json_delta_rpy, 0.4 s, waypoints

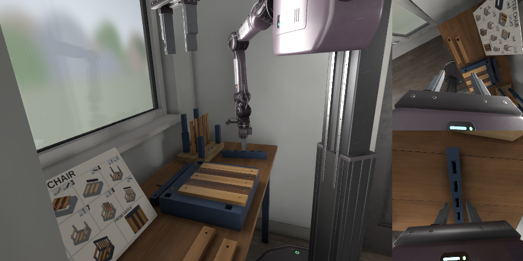R 103 -465 66, 0 0 -100, -44 -90 0, 40. L 503 236 577, 0 0 -100, 43 -90 0, 63. Base. Camera 559 696 546, -15 -95 -29, -98 18 -7

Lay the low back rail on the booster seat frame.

{"right": {"position": {"x": 0.9, "y": 1.1, "z": -35.0}}, "left": {"position": {"x": -0.2, "y": 0.1, "z": 0.0}}, "base": {"forward": -0.1, "left": 0.0, "turn_left": 0.0}}
